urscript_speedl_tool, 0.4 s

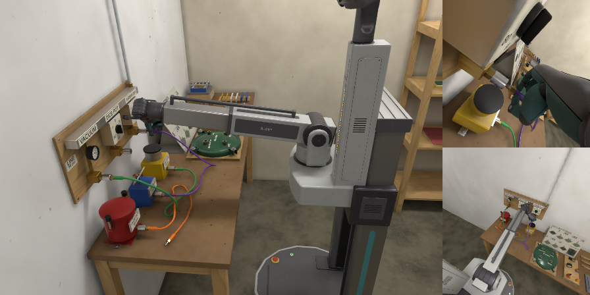R -360 678 1422, 1 99 14, 14 -14 98, 0, tips 18 36 103, 19 59 104, 7 33 70, -8 28 64, -17 31 56. Base. Camera 925, -3 48 88, 100 6 0

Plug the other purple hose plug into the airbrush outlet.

speedl(in_tool([0.019, -0.005, -0.001, 0.00, 0.00, 0.00]), a=5)
rq_move(255)
set_thumb([0.006, 0.034, -0.028])
set_index([0.008, -0.029, -0.031])
set_middle([0.000, 0.000, 0.000])
set_ring([0.000, 0.000, 0.000])
set_little([0.001, 0.000, 0.004])
set_base([0.000, 0.000, 0.000])
